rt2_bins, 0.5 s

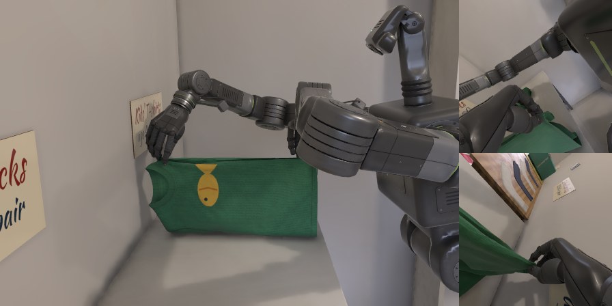R 667 -96 220, 35 -6 -93, 24 97 3, 0, tips 19 44 124, 26 59 126, 4 47 126, -12 47 122, -28 49 109. L 290 -69 220, -1 -27 -96, 6 96 -27, 0, tips 15 -39 125, 23 -53 126, 7 -52 126, -12 -48 122, -28 -49 109. Base. Camera 487 998 459, 1 -98 -21, -100 0 -3

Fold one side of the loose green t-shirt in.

0 130 163 98 116 129 129 255 128 128 128 128 128 128 128 128 128 128 128 128 128 128 128 130 164 97 121 128 128 255 128 128 128 128 128 128 128 128 128 128 128 128 128 128 128 128 128 128
